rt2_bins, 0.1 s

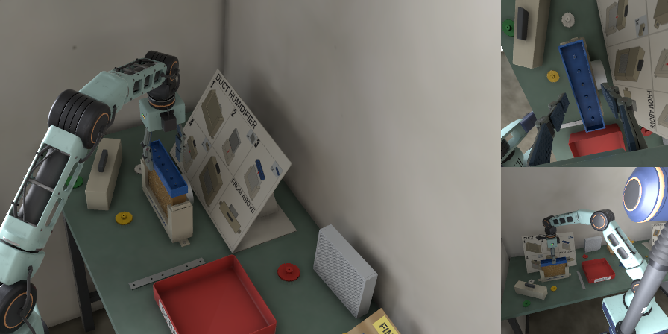R 509 382 205, 0 0 -100, 100 0 0, 67. Base. Camera 20 -939 1507, 35 63 -69, 89 -45 5

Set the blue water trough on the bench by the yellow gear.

0 128 128 122 128 128 128 131 128 128 128
